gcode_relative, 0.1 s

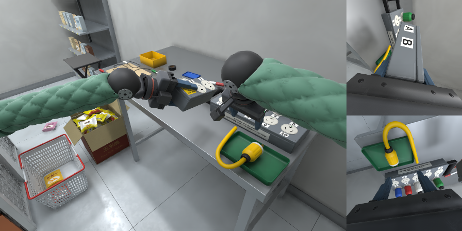R 650 -578 1022, 34 -32 -89, 79 61 8, 68. L 750 -420 1061, 23 -88 -41, -10 -44 89, 62. Camera 225 -347 1382, 80 -3 -60, -8 -99 -6

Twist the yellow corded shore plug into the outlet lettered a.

T1 G91 G1 X-7.3 Y-6.1 Z-17.1 A-3.1 B-0.9 C-0.6 S67.9
T2 G91 G1 X0.0 Y0.1 Z0.0 A0.0 B0.0 C0.0 S51.8
